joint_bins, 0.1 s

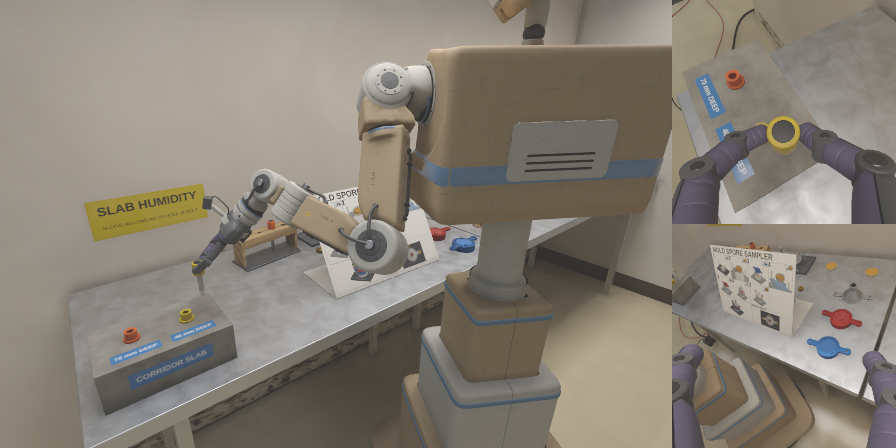R joints 18 122 -32 129 -6 42 -169, 301 -296 435, 28 76 -58, 80 -52 -30, 126, tips 0 -74 146, 0 74 147. L joints -33 2 61 129 3 -78 132, 46 676 206, -1 71 -70, 100 2 0, 20, tips 0 19 146, 0 -18 146. Torso joints 596. Base. Camera -716 461 584, 92 -11 -37, -12 -99 -1

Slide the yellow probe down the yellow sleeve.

128 128 128 128 128 128 128 255 128 128 128 128 128 128 144 127 147 122 117 131 114 11 128 128 128 128 128 128 128 128 128 128
